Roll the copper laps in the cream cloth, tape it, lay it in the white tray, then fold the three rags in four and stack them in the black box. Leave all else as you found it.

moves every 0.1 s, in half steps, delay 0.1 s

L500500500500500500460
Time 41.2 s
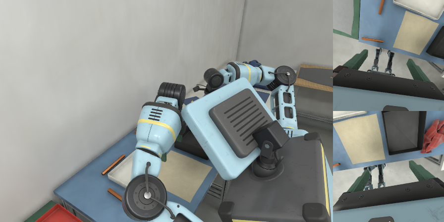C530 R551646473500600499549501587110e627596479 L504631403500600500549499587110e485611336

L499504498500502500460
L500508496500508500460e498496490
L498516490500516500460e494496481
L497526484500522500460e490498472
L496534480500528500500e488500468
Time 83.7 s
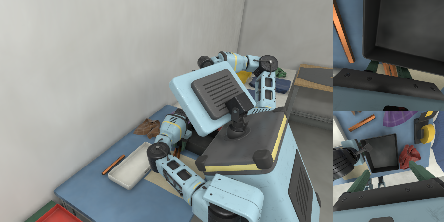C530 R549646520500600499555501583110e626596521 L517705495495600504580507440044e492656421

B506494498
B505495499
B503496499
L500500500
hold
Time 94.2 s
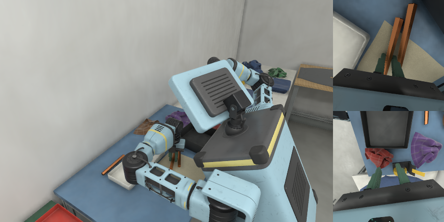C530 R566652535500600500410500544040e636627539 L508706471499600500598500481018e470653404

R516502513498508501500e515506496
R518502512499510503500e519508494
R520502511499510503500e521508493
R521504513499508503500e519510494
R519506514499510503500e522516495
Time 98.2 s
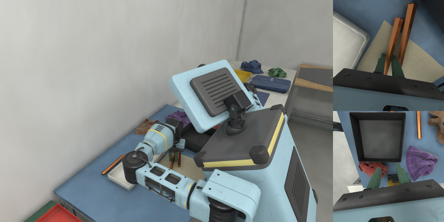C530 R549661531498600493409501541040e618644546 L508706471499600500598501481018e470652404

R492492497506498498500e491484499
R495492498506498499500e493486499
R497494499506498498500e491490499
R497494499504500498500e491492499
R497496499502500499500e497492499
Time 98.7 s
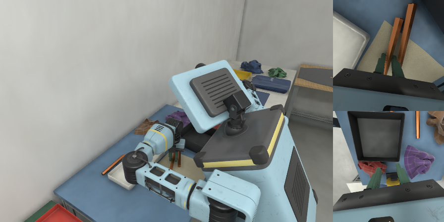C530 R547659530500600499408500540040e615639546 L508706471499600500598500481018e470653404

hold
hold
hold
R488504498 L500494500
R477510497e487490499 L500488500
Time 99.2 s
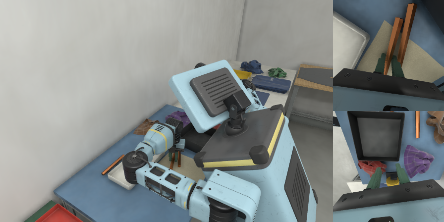C530 R547658530500600500408500540040e615638546 L508706471499600500598501481018e470653404

R460520493e478484499 L500476500
R446526491e464482498 L498468496
R436530488e454486498 L501466491500504500500
R432530490 L505470482502508499500
R432532490 L515482465502512499500
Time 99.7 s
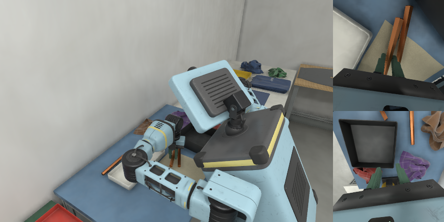C530 R535664528500600500408500540040e606635546 L508700470500600500598500480018e470649403

R432532490 L522492451500516500500
R434530489 L525496446497520499500
R434532487 L527498441497522499500
R434532487 L528500438500522500500
R434532489 L528500440500522500500
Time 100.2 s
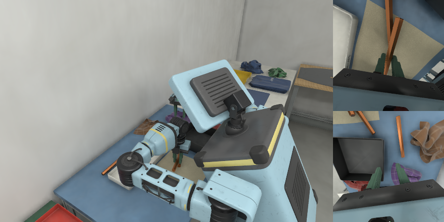C530 R517673525501600500408501540040e590637544 L514698457500600500593500464018e466649397

R440534491e450504485 L527500442499522498500e488500477
R449534492 L526502445499520498500e492496482
R465536494 L521508458500516500500
R478540494 L514512472500510500500
R486542497 L509518485
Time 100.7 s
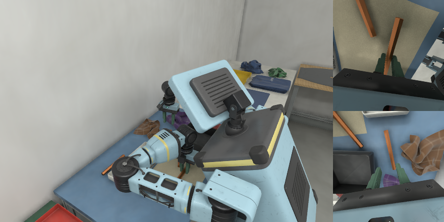C530 R502682522500600500408500540040e577639540 L521699443500600500585500447018e464649391

R488542498 L508520492
R490542498 L506522498
R490538498 L506520498
R493528499 L504514498
R497518497 L502508499
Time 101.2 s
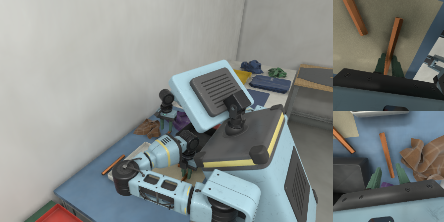C530 R499693521500600500408500540040e574645539 L523705440500600500584500446018e464653391

hold
R500502500
hold
hold
L500500500500500500514
hold
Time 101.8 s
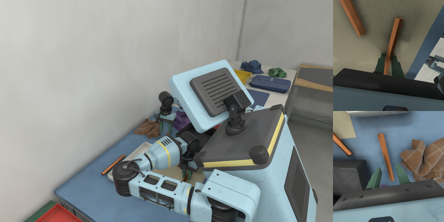C530 R498696521500600500408500540040e574646539 L523706440500600500584500446018e464654391

hold
hold
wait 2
R499504498 L499492498
R498510496 L500482500
R498518494 L500470504
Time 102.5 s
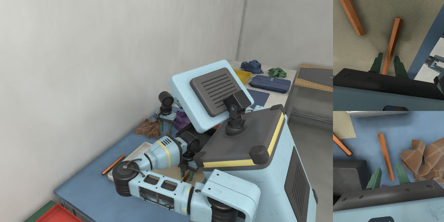C530 R498696521500600500408500540040e574646539 L523706440500600500584500446032e464654391

R497522493500498500500 L497464514500496500500
R497522493 L494470535500488500500
R498520494 L490480559500480500500
R499516498 L488490579500472500500
R500510500 L486496589500468500500
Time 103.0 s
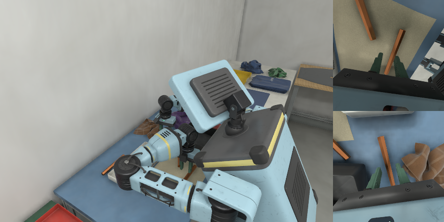C530 R497701519500600500408500539040e573649539 L522698448500600500588500453032e465649395

R500508500 L483500592501468502500
R500508500 L485500591501468502500e531492547
R500508500e500496500 L486504584500470500500e532492545
R500508500 L488508573503474501500
R500506500 L491516550503482501500
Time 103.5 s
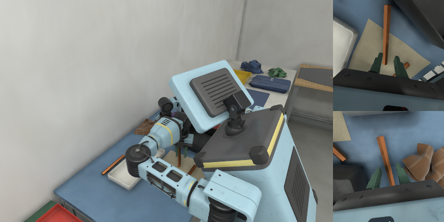C530 R498704519500600500408500539040e573649539 L518698472500600499598499481032e474648409

R500510500 L496526526502490499500
R500508500 L497532512
R500508500 L497532503
R500506500 L500524500
R500504500 L500514500
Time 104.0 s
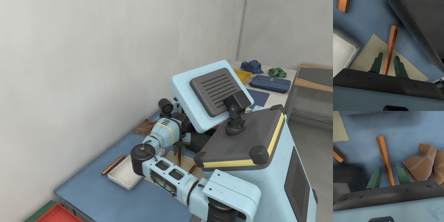C530 R498706519500600500408500539040e573650539 L516704479500600500600500490032e477651412

L502506499
hold
L500502500
hold
R500500500500500500472 L500500500500500500480
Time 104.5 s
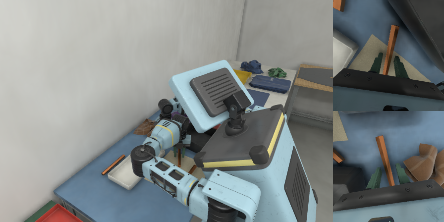C530 R498707519500600500408500539040e573650539 L517706479500600500600500490032e477653412

hold
hold
hold
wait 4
R500496500 L499496498
R500490500 L498492496
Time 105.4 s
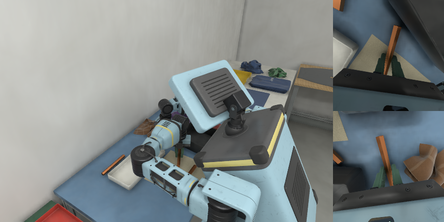C530 R498707519500600500408500539018e573650539 L517707479500600500600500490018e477653412

R500480500 L499486492
R499474498 L500480485500502500500
R499470498 L501482471500510500500
R500468500 L500484459498518501500
R500468500 L499488446498524501500
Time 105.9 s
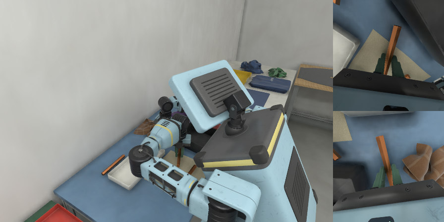C530 R498702519500600500408500539018e573648539 L516703475500600500599500487018e475651410

R502470499 L499492437500530500500e472492460
R505468496500502500500 L501494432500532500500e469494454
R509464490500506500500 L501494432500532500500e472496455
R517462484500512500500 L503496436497530499500e475500458
R521462478500514500500 L503498442497528499500e480500463
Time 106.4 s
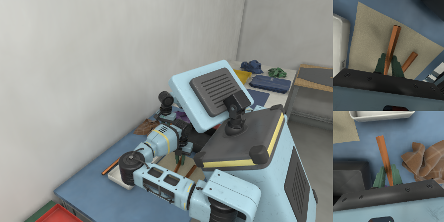C530 R498693518500600500409500541018e573645539 L516701458500600501592501460018e467650399

R523462477500516500500 L504502455500522500500
R525464476499516498500 L506506469500514500500
R518470481500512500500 L508506483
R512482488500508500500 L506506493
R507492495
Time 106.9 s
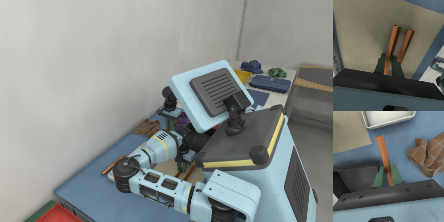C530 R504684512500600501415499553018e577640540 L518703448500600500584500445018e464651392

L502500499
hold
hold
L500500500
L499502498
L499506498
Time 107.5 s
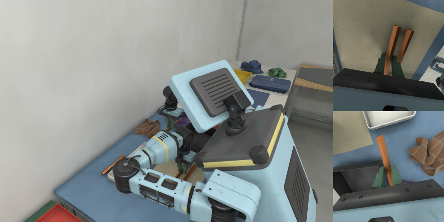C530 R505683512500600500416500554018e577640540 L518703447500600500584500445018e464651392

L499508498
L501508497
L501508497
L500506500
L500504500
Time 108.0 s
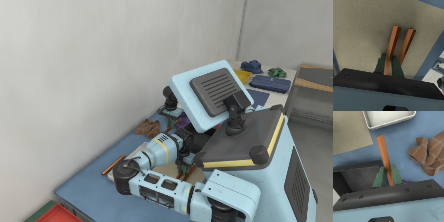C530 R505683512500600500416500554018e577640540 L518706447500600500584500445018e464653392

hold
hold
L500500500498500501510
L500500500500500500506
hold
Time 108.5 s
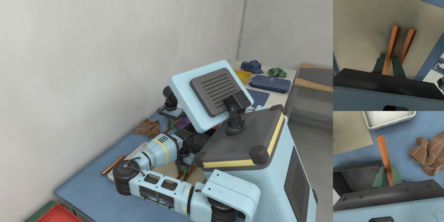C530 R505683512500600500416500554018e577640540 L518706447500600500584500445028e464653392

hold
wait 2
R499496498 L502492499
R500496496 L500482500
R501498491 L497470499
R500498489 L492462497
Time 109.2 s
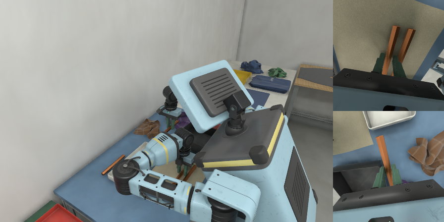C530 R505683511500600500416500554018e577640540 L518704447500600500584500445024e464652392

R500498489e495490498 L476460491
R499498487 L458464483
R499498487 L438470477
R498500486 L425476472
R499498478 L420478471
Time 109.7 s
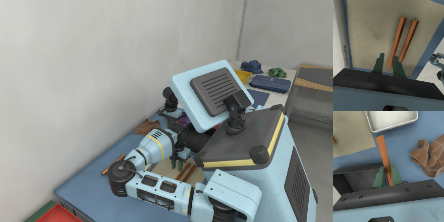C530 R505683508500600500416500554018e576639539 L509695443500600500584500445024e461647384

R502498469 L420480471
R503500451 L419480474e490486437
R502504434 L419482483
R503504420 L418488503
R503504416 L422494521
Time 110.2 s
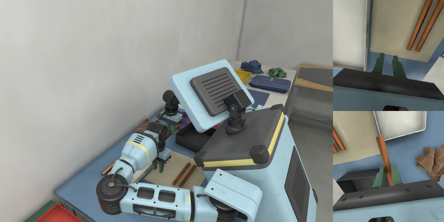C530 R505684497500600501416499554018e572638537 L487689436500600500584500445024e457645366

R505504415 L422498536
R506508417497500499500 L422500542500498500500
R506512423e464494476 L423502544
R506516432 L424502546501498502500e505496537
R509520440 L422502547e507490543
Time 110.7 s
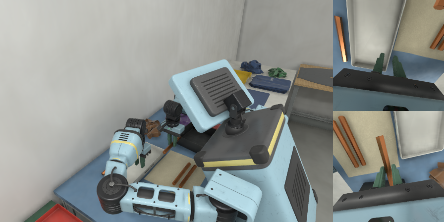C530 R507687475500600500416500555018e561638531 L465689445501600500584499446024e457646369

R511526445500500500500 L423500548
R510528448 L425502548
R511528450 L428504544501498502500
R509528450 L434510539
R509528455 L443516535
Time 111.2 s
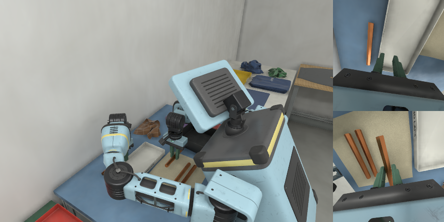C530 R510694460500600500416500555018e553640524 L444690457501600500585499447024e460645382

R506526469 L455520528
R505524481 L464522522
R502518490 L475520517
R501512497 L484512513
L492504506
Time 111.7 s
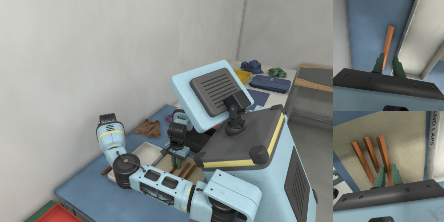C530 R511701452500600500416500555018e548644520 L432695463501600500585499447024e465647394

hold
L500500500
hold
L500502500500500500510
R500500500 L499510498
R497502497 L498518496
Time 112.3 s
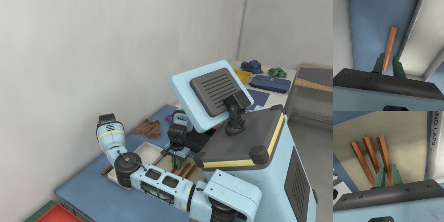C530 R511702452500600500416500555018e548645520 L431696464500600500585500447026e465647395

R496504495 L497526497
R497506493 L497532497e499510492
R498508494 L499530498
R498510496 L500522500
R500510500 L500520500
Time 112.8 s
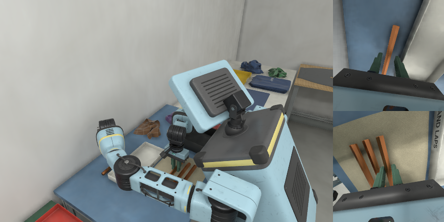C530 R511704451500600500416500555018e547646519 L431702463500600500585500447034e465650394

R500508500 L500518500
R500506500 L500512500
L500508500
R500500500
hold
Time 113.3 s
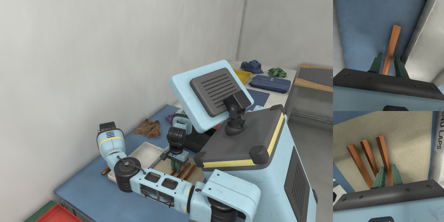C530 R511706451500600500416500555018e547647519 L431707463500600500585500447034e465652394

hold
hold
R500500500500500500510 L500500500500500500478
R500500500500500500506
hold
hold
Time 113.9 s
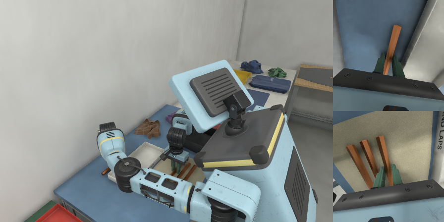C530 R511707451500600500416500555018e547647519 L431707463500600500585500447018e465652394

hold
hold
hold
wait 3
R500494500 L502492499
R500486500 L502484499
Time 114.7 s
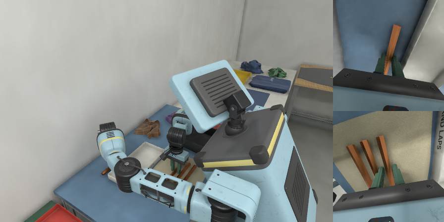C530 R511706451500600500416500555024e547647519 L431707463500600500585500447018e465652394

R500478500 L500472500
R502474499 L500468500
R500476500 L500468500
R500484500 L500476500
R500492500 L500486500
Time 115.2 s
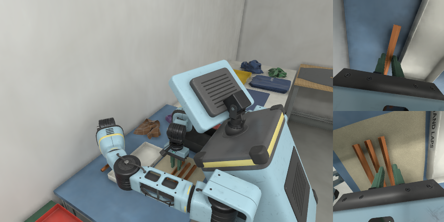C530 R510700451500600500416500555024e547645519 L431700463500600500585500447018e465649394

hold
L500498500
hold
R502500499500500500540
R506500498500500500540 L500490500
R507500495500500500540 L500480500
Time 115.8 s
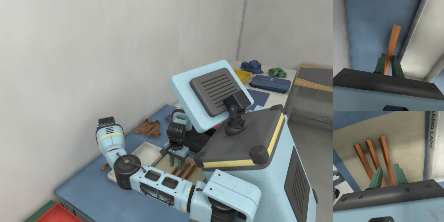C530 R511700450500600500416500555041e547644519 L431699463500600500585500447018e465649394

R512500493500500500540e499494498 L503470497
R515500489500500500538e499490498 L506468489
R517498488 L513474470
R517498488 L521482454
R517500488 L524488444500502500500e475494426
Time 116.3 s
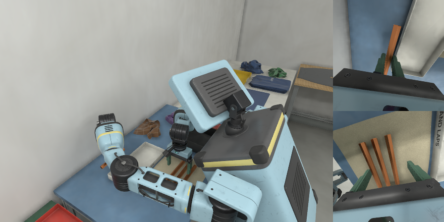C530 R514700448500600500416500555100e547643519 L433692459500600500585500447018e463646390

R516502491 L527490441e478494424
R512506493 L528490440e483496429
R508514494 L528490440499502498500
R505522496 L528490440
R502524499 L527490442
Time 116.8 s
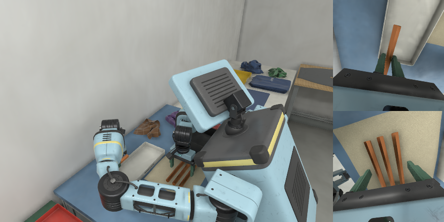C530 R517702446500600500416500555100e547643518 L440690443499600500584500446018e458645370

R500520500 L521490454
R500516500 L516494467
R500508500 L508498483
L502498495
R500500500 L502498499500502500500
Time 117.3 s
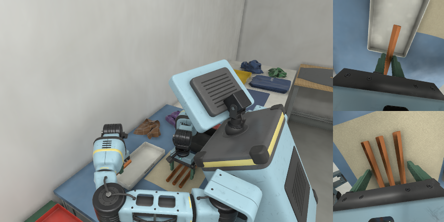C530 R518706446500600500416500555100e546646518 L444688434500600500584500446018e457646359

hold
hold
R500500500500500500497
R500500500500500500496
hold
R500500500500500500497
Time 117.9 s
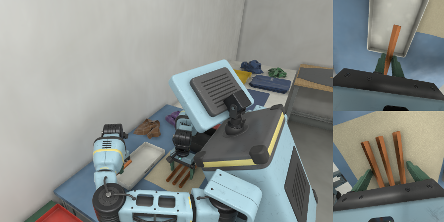C530 R518706446500600500416500555096e546646518 L445688434500600500584500445018e457646358

hold
R500500500500500500497
hold
R500500500500500500497
hold
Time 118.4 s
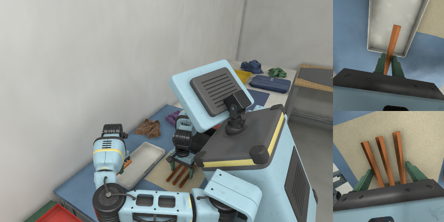C530 R517706446500600500416500555090e546646518 L445688434500600500584500445018e457646358

R500500500500500500497
hold
R500500500500500500497
hold
R500500500500500500497
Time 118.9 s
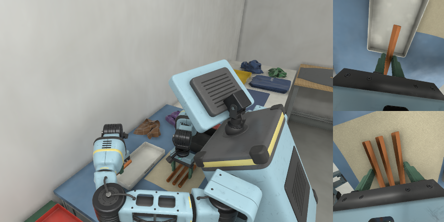C530 R517706446500600500416500555082e546646518 L445688434500600500584500445018e457646358

hold
R500500500500500500497
hold
R502500499500500500497
hold
